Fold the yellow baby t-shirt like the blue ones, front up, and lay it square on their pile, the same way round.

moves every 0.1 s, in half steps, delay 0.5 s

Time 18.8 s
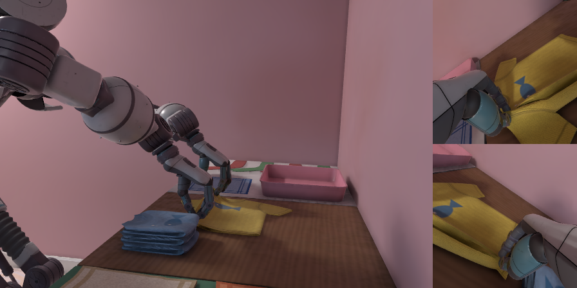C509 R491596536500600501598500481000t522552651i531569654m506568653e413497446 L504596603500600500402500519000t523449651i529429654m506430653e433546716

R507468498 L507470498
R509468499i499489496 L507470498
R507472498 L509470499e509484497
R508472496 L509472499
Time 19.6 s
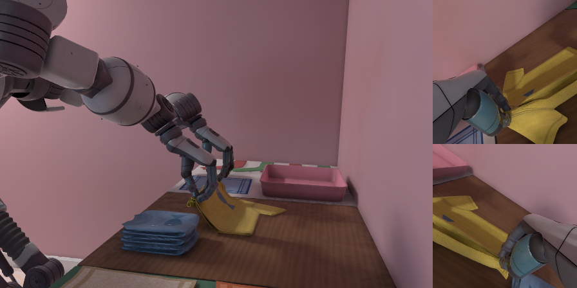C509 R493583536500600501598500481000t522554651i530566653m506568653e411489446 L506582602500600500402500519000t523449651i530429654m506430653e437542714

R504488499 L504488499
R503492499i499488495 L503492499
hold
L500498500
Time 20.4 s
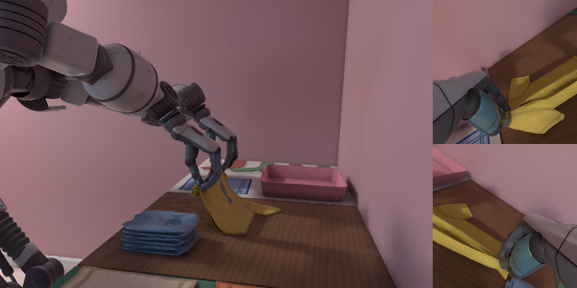C509 R496575535500600501598500481000t522554651i530566653m506568654e410485446 L509575602500600500402500519000t523449651i530429654m506430653e439540713

hold
hold
hold
hold
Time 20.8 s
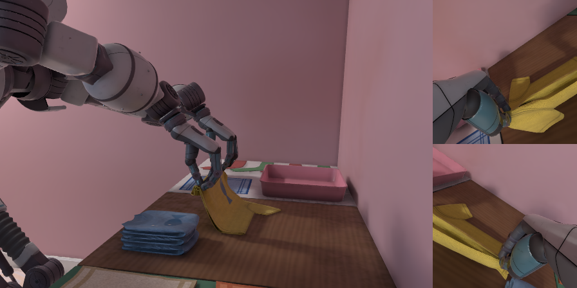C509 R496575535500600501598500481000t522554651i530566653m506568653e410485446 L509575602500600500402500519000t523449651i530429654m506430653e439540713

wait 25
R500500500498500499500
R500496500 L502496501498500499500
R502492501498500499500 L503492499
R504488499498498499500 L503488499
R507486498 L503486499
R508484496499498497500e497502497 L504482499501498498500
R509480497e494496494 L505480497499496497500
R510476495499498496500e493490496 L505476497499496497500
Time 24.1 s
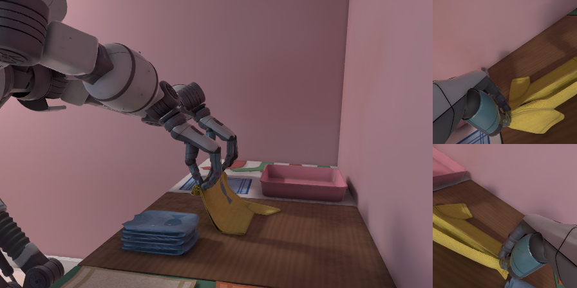C509 R496575535500600500598500481000t522554651i530566653m506568654e410484447 L509574602500600499402500519000t523449651i530429654m506430653e439539713

R512470495499496496500e491486495 L505472497499498496500
R512468495499496496500 L504468495499498496500
R513470493499496496500 L502470494501496496500
R513466491499496496500 L504468495499494496500
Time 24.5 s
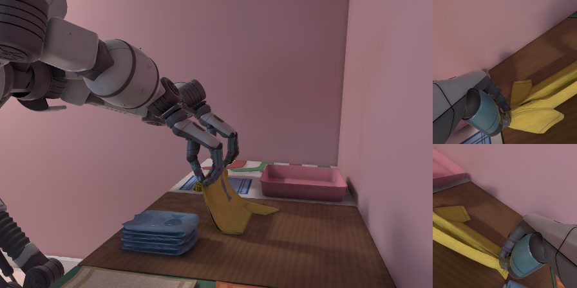C509 R497572534501600499598499482000t522554651i530566653m506568654e410483446 L510571601501600499402501518000t523449651i530429654m506430653e440539712

R513466491499494496500 L502466494500494494500
R513464491500494494500 L498464493500494494500e511486491
R511464491500494494500 L496462492500494494500
R510462488500494494500e485496489 L494464492500494494500
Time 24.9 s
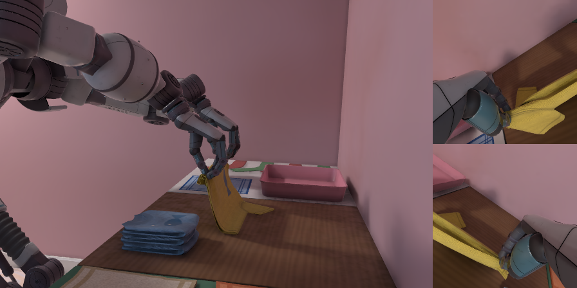C509 R500566533504600499599495484000t522554651i530566653m506568654e408480446 L511565600504600498401504516000t523449651i530429654m506430653e442537711

R509464490498492493500e483498486 L492464493500492494500
R509466490499492491500e483492488 L492464493500492494500
R509464492500492492500e481488488 L490464493500492492500
R505466489500492494500 L484468491500492492500
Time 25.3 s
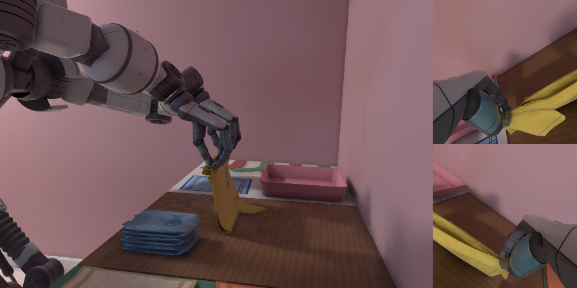C509 R503558532508600499599492488000t522554651i530566653m506568654e405477444 L511558599508600498401508512000t523449651i530429654m506430653e444535709

R504468489500490492500 L482468490500490492500
R502468488500490492500 L481468488500490492500
R502470486500490492500 L479470487500490492500
R500470485500490492500 L475470486500490492500
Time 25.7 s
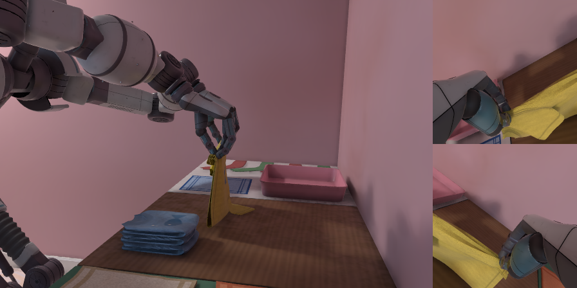C509 R505551530514599498599486494000t522554651i530566653m506568654e402475442 L510550598513599499401513506000t523449651i530429654m506430653e446534707

R500474487500488492500 L473472485502488492500
R498474485500488492500t502517493 L474474483502488494500
R498476485500490492500 L472476483502490494500e524486470
R496478486500490492500 L472478483502490492500e523472474
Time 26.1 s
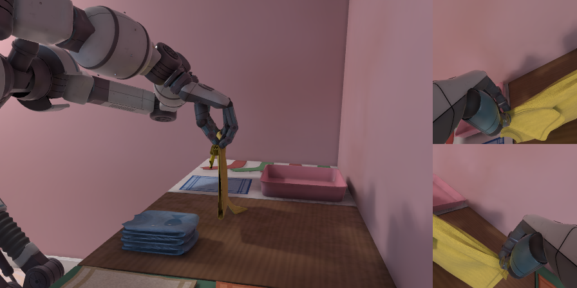C509 R506544527519598500598481501000t522554651i530566653m506568654e397474438 L506543595519598499402519499000t523449651i530429654m506430653e450533703

R495480488500490492500e474510482 L471480485502490492500e522462477
R495480488502490492500 L473482485502490494500e521458479
R495486488502490494500 L476486484502490494500e521436488
R497484491502492494500 L478486485502492494500e517414493
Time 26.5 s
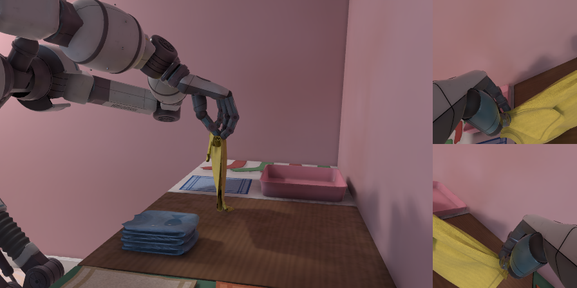C509 R506538525525597501596475509000t522554651i530566653m506568654e391474435 L501537592525597501403525491000t523448651i530429654m506430653e454531697

R497488491501494496500 L478486489501492496500e513408493
R495490494501494496500 L481488492501494498500e507416492
R495492494501494496500 L485492493501496498500e504436493
R497496495 L491496495e501456496
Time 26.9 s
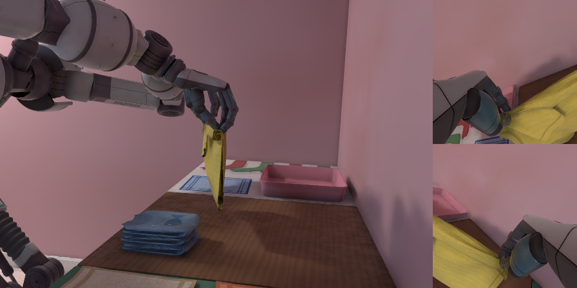C509 R506534522530595504594470515000t522554651i530566653m506568654e386475431 L495533589530595504406530485000t523448651i530429654m506430653e459522693

L494498498500498500500e501474498
L498496499e501486498
hold
R500500500
